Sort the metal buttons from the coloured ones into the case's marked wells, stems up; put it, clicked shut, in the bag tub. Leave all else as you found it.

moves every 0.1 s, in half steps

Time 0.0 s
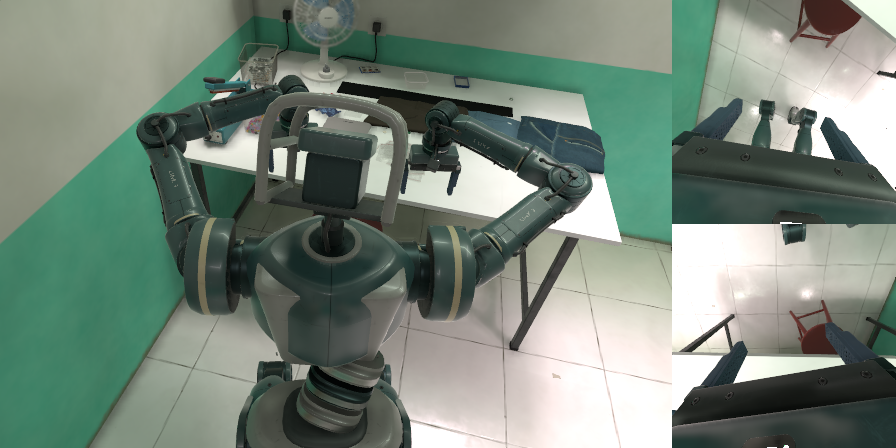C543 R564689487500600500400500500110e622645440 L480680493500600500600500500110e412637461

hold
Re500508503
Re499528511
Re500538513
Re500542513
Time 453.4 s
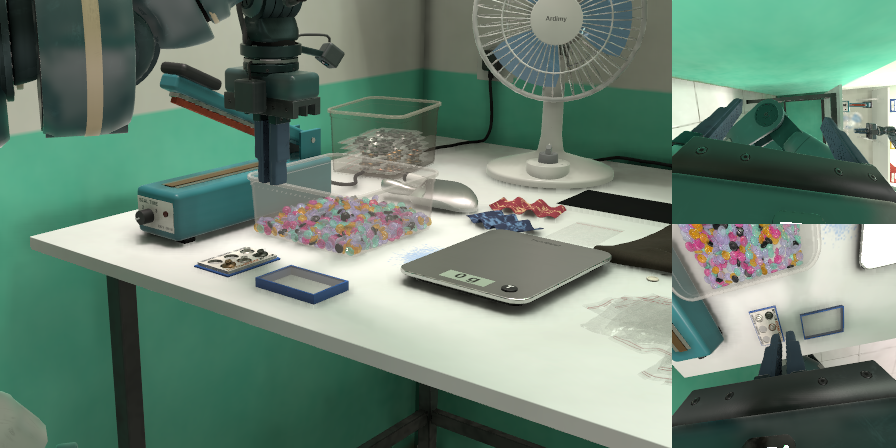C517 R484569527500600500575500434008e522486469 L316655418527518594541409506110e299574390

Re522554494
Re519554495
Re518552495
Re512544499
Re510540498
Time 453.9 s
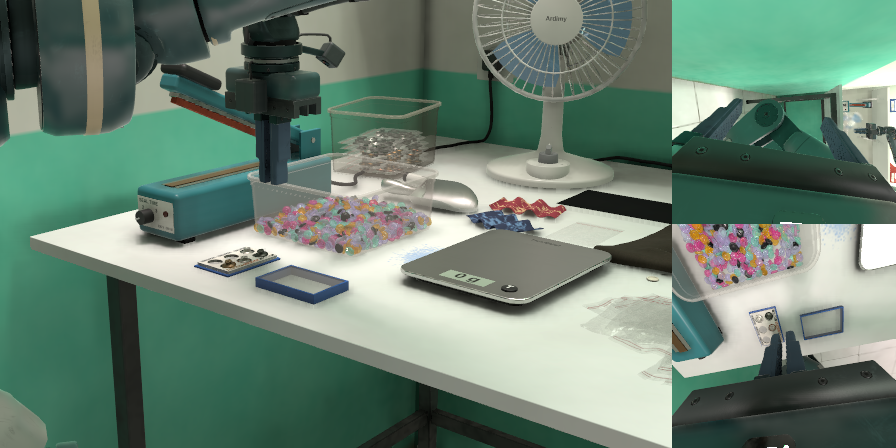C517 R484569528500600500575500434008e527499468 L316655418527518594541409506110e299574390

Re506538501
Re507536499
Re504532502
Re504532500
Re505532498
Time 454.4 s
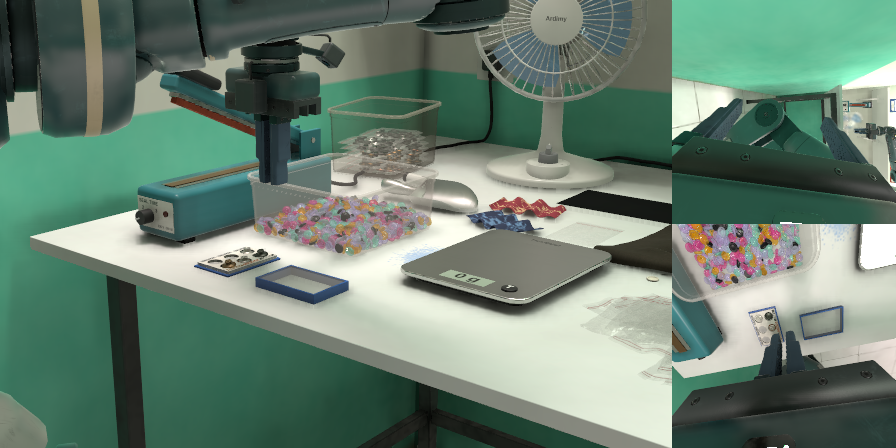C517 R484569528500600500575500434008e529509467 L316655418527518594541409506110e299574390

Re501526503
Re500522504
hold
hold
hold
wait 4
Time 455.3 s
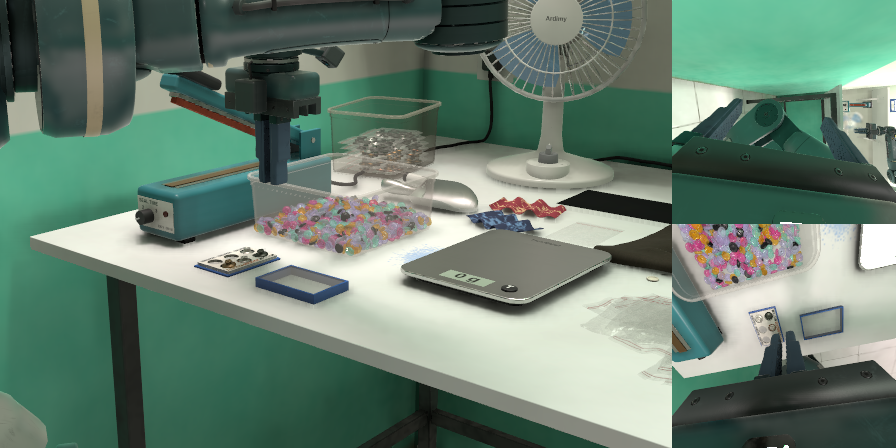C517 R484569528500600500575500434008e529513467 L316655418527518594541409506110e299574390

hold
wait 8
R515500550
R528500600
R534500622
R536500623
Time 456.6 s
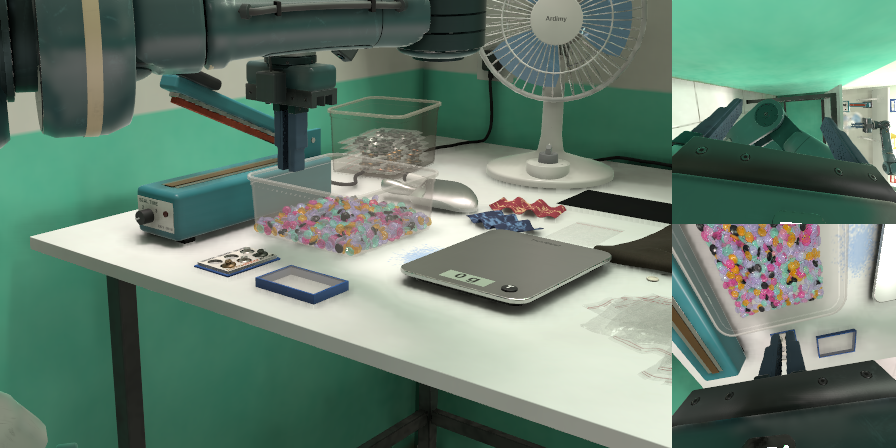C517 R490569547500600499575500434008e526516479 L316655418527518594541409506110e299574390

R536500623
R536502623e458516591
R531508612e454510580
R527514597e453506573
R517514560
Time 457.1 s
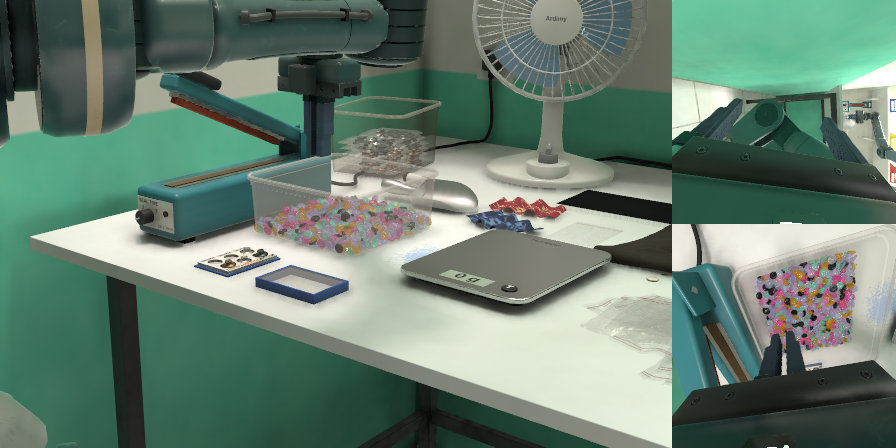C517 R498571576499600499575500434008e515520501 L316655418527518594541409506110e299574390

hold
hold
hold
hold
hold
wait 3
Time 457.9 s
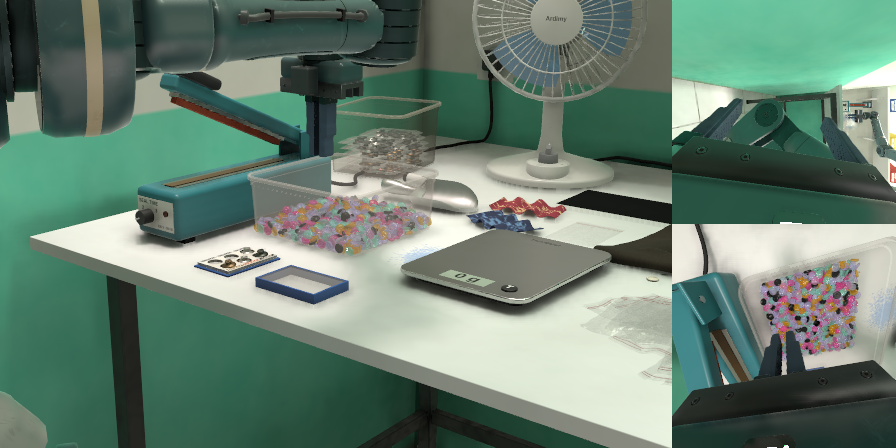C517 R498572577500600500575500434008e513520503 L316655418527518594541409506110e299574390

R500534500
R498566499
R498576499
R498562499
R500544500
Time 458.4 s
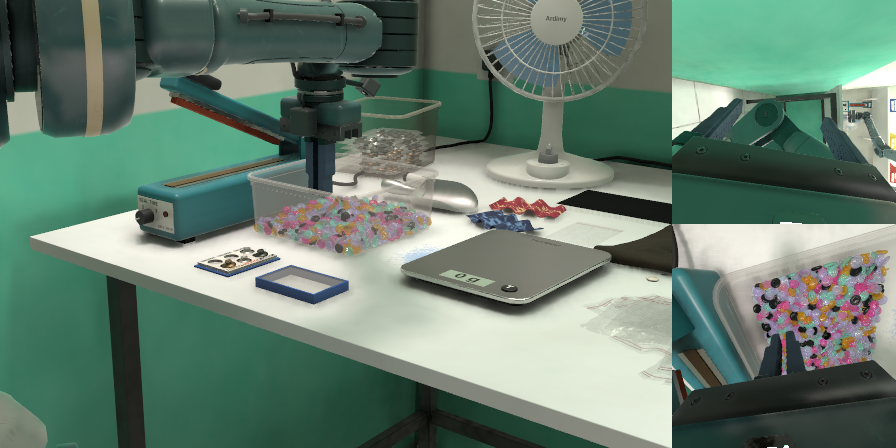C517 R498587576500600500575500434008e513523503 L316655418527518594541409506110e299574390

R500528500
R499520497
R499518497500500500504
R503516499
R504516500500500500503
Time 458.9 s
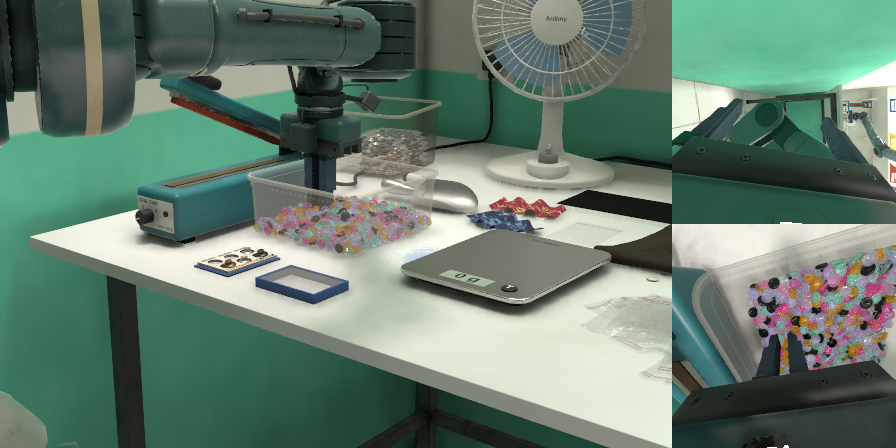C517 R498591576500600500575500434015e513525504 L316655418527518594541409506110e299574390

R500514500
R496510500500500500503
R500510500
R506510501
R502512501
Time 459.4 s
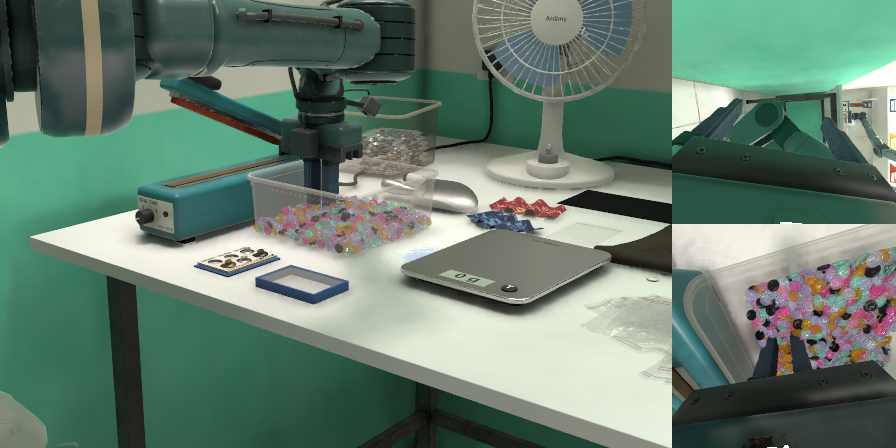C517 R498593577500600500575500434018e512525504 L316655418527518594541409506110e299574390

R494512499
R496512498
R501512498500500500482
hold
hold
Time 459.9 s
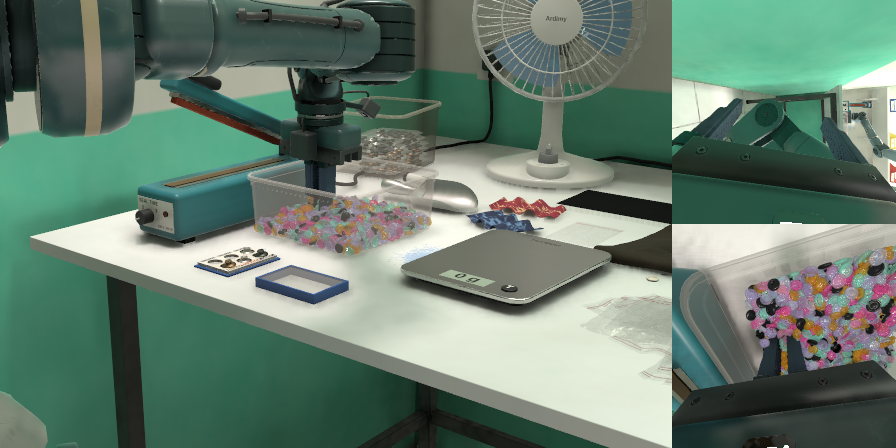C517 R498593577500600501575501434010e512525504 L316655418527518594541409506110e299574390

hold
hold
hold
hold
hold
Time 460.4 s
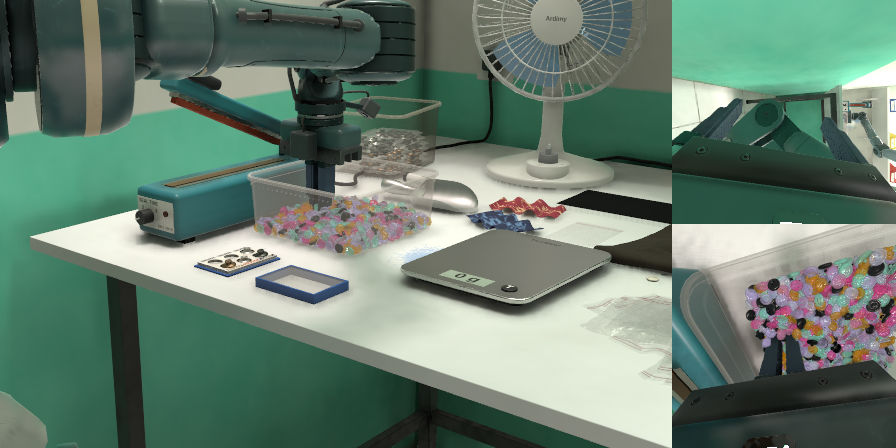C517 R498593577500600501575501434007e512525504 L316655418527518594541409506110e299574390

hold
hold
hold
R501486498
R503462499
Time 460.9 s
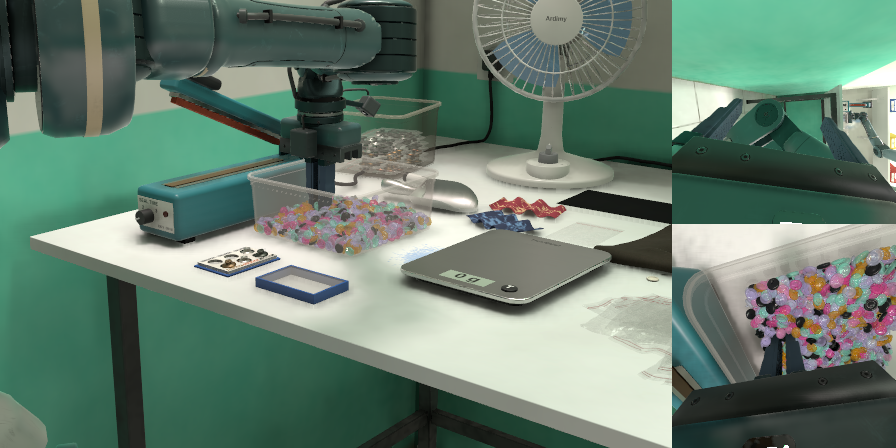C517 R498591576500600501575500434007e513525503 L316655418527518594541409506110e299574390

R509446500
R522450499
R551472498
R572494499
R562512499
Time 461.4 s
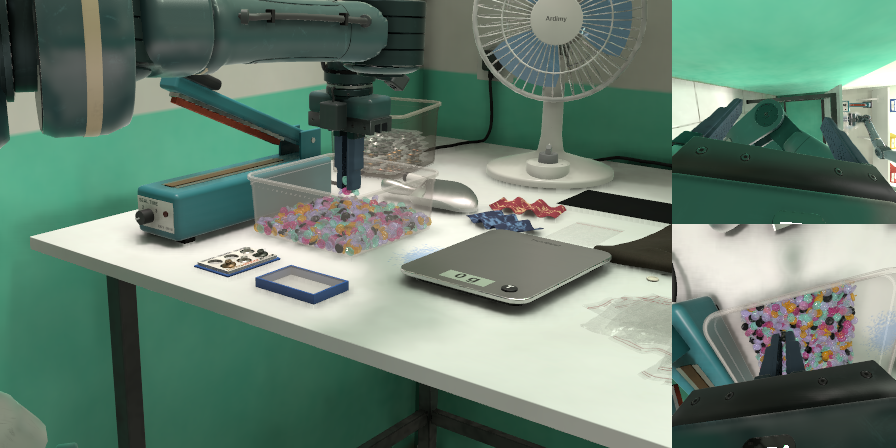C517 R510584576500600500575500434007e515523501 L316655418527518594541409506110e298574390

R533524499
R511516500
R502504501500498500519
hold
R500498500
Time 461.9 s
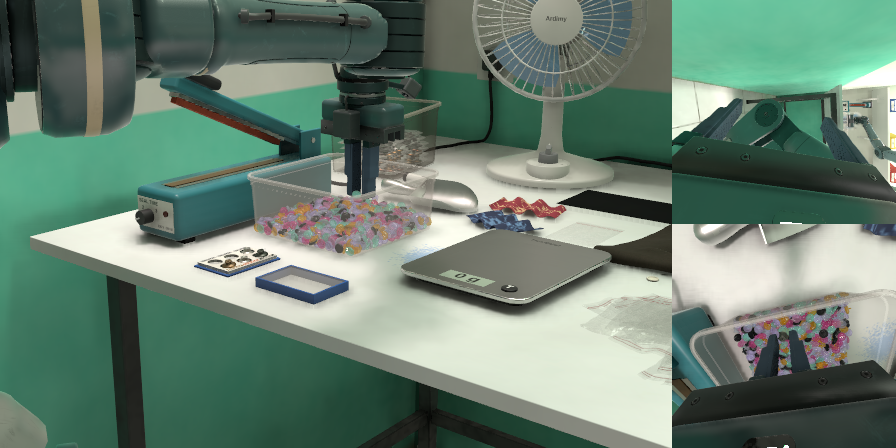C517 R512586576500600500576500435020e514523501 L316655418527518594541409506110e299574390

hold
R500500500
hold
hold
R500498500
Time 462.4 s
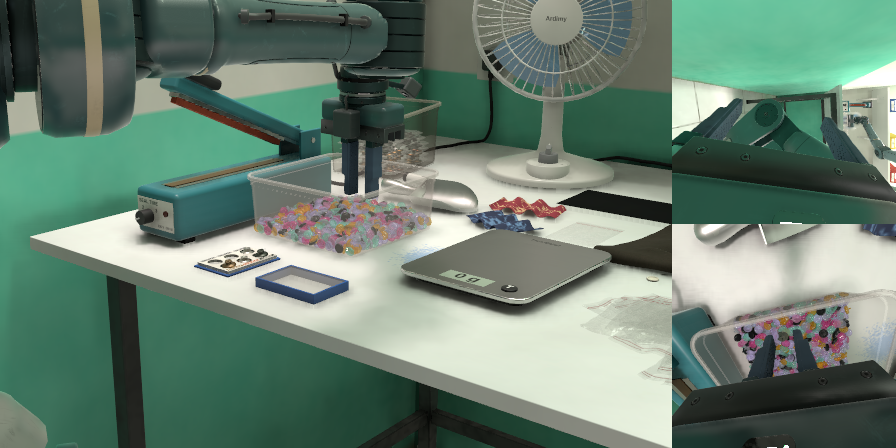C517 R512586576500600500576500435026e515523501 L316655418527518594541409506110e299574390

R500494500
hold
hold
hold
hold
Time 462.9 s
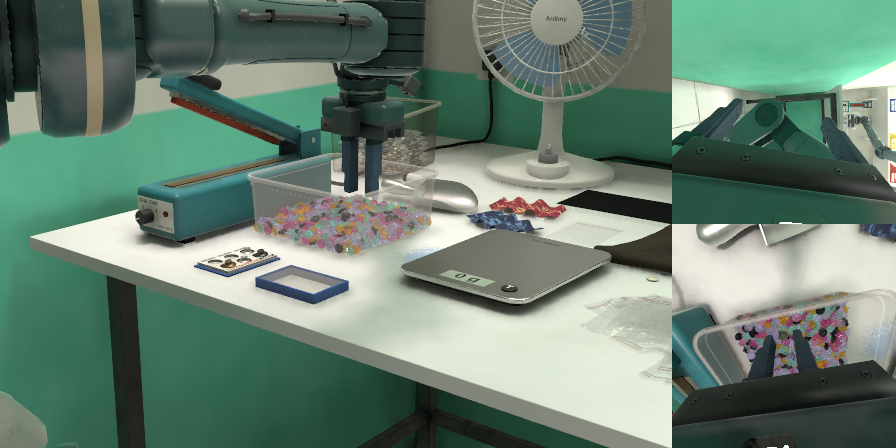C517 R512585576500600500576500435026e515523501 L316655418527518594541409506110e299574390

hold
hold
hold
hold
hold
hold
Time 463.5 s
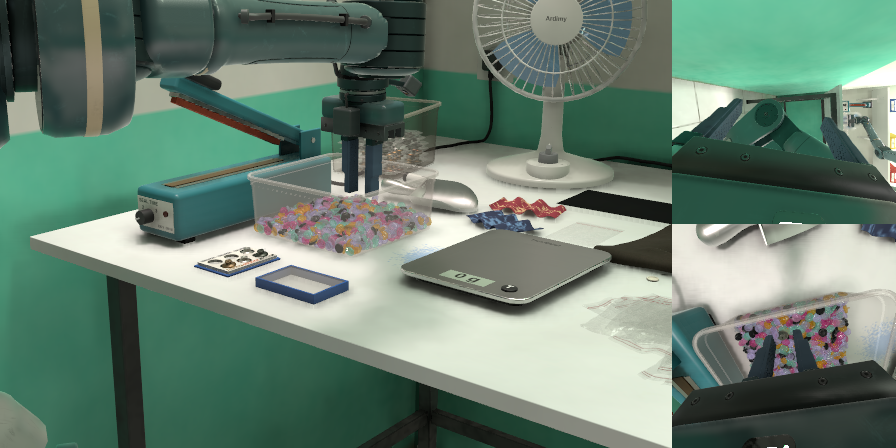C517 R512585576500600500576500435026e515523501 L316655418527518594541409506110e299574390

hold
R500488500
R500478500497494501487
R498486499487462501500
R496502498473426501500
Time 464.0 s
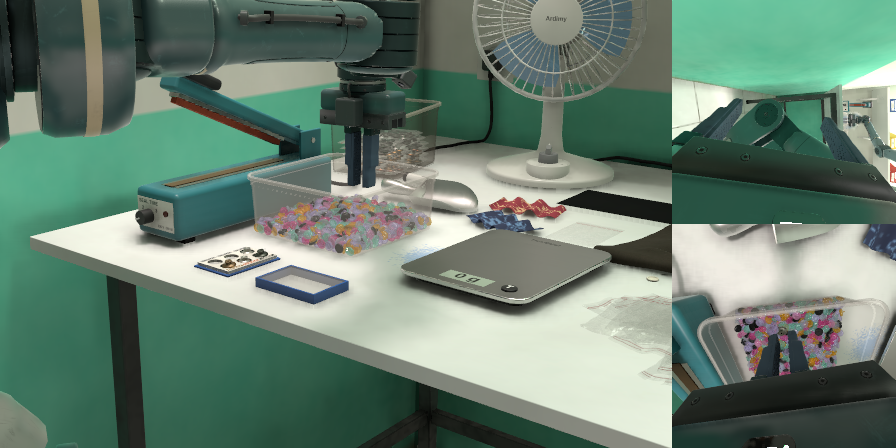C517 R512583576500600494587497450013e513523503 L316655418527518594541409506110e299574390

R498512499466410503500
R499510497468410503500
R499510497481444503500
R502512496494478499500
R503514497
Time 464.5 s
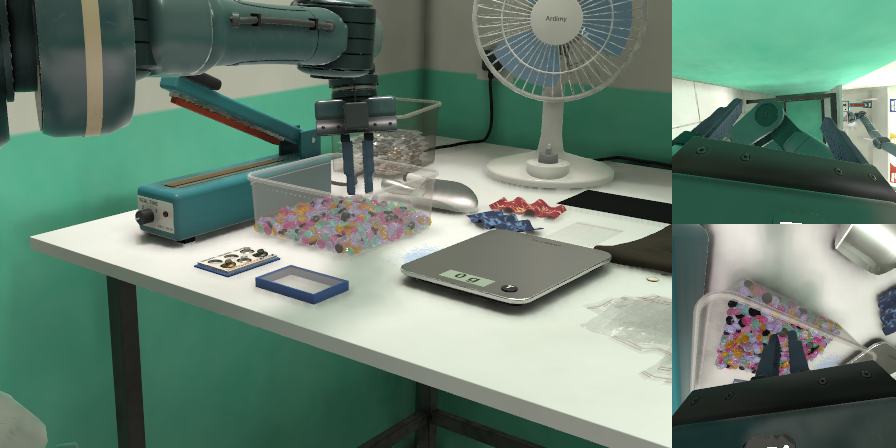C517 R512586575507597476600493501013e502525514 L316655418527518594541409506110e299574390

R501510498500500500487
hold
hold
hold
R500496500
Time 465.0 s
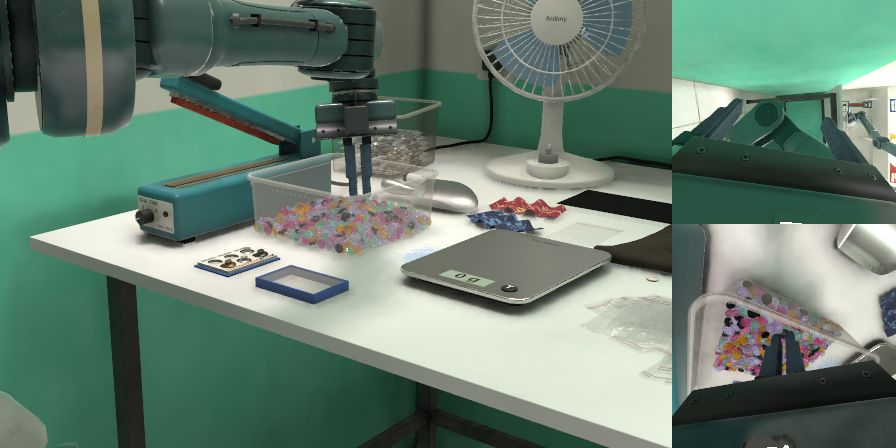C517 R512587575506597476600494500007e502526514 L316655418527518594541409506110e299574390

R499478497
R495458491500504500500
R478450475504524500500
R460454461511546500500
R451456448513560501500
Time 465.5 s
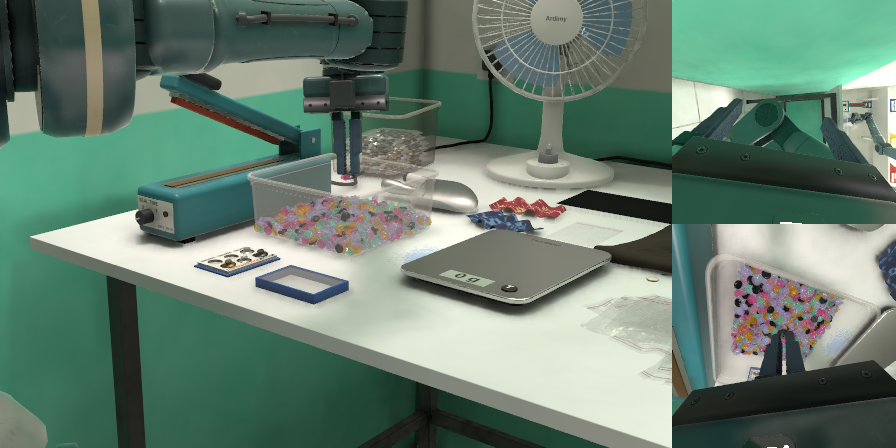C517 R506576569502598481597494478007e510522507 L316655418527518594541409506110e299574390

R445456441512566503500
R442456439514568504500
R444458443512562503500
R464474462507540503500
hold
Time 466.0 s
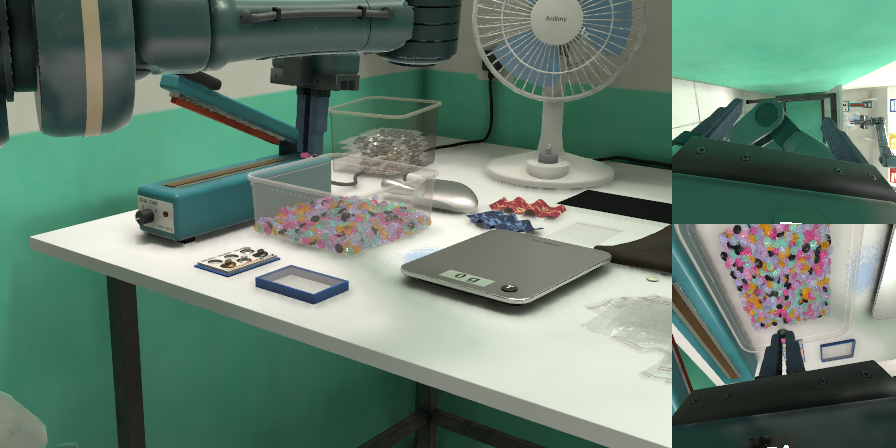C517 R495567557494600492577500436007e522518490 L316655418527518594541409506110e299574390

R498500499
hold
hold
hold
hold
R521526496497502501500
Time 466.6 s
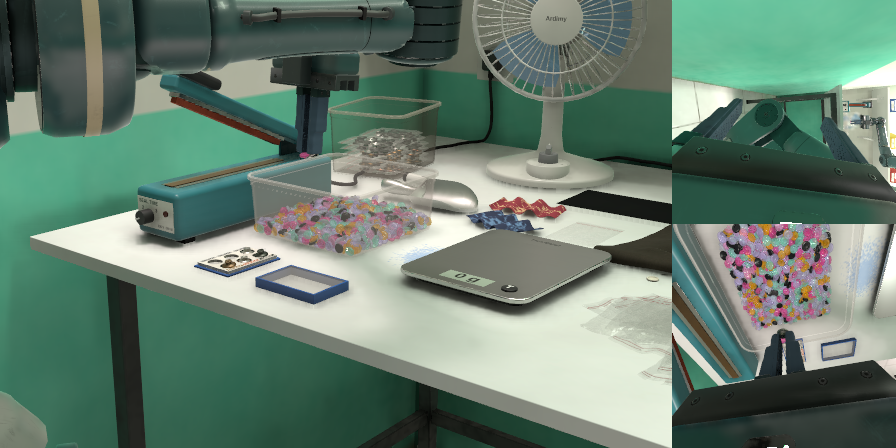C517 R495567556493599492576500435007e522518490 L316655418527518594541409506110e299574390

R543550491494502504500
R554560487493500506500
R554558487493500506500
R551556488493500506500
R546556490495500507500
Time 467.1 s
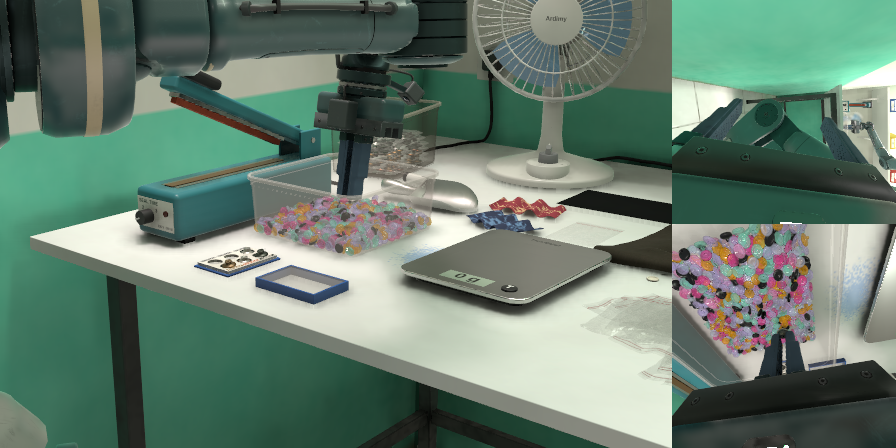C517 R507581553488598486575500434007e523519487 L316655418527518594541409506110e299574390

R531550494
R514538498
R503520499
R500504500500500500519
R500498500
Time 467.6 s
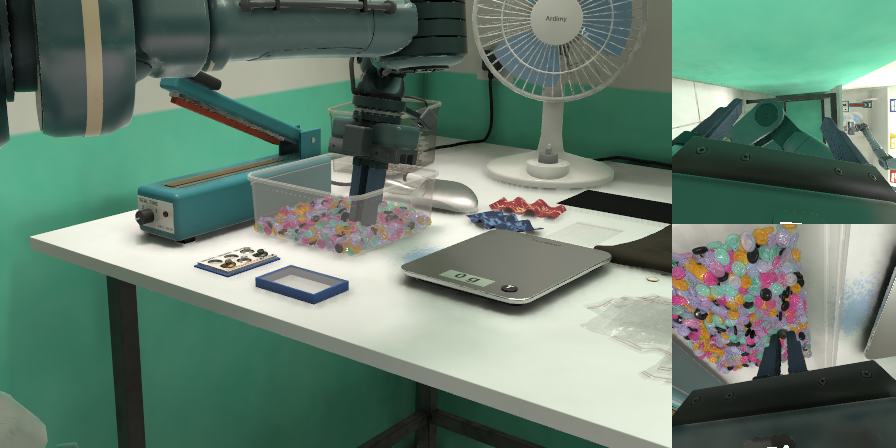C517 R512589553487598485575500434015e523520487 L316655418527518594541409506110e299574390

hold
hold
hold
R498496499
R500494500
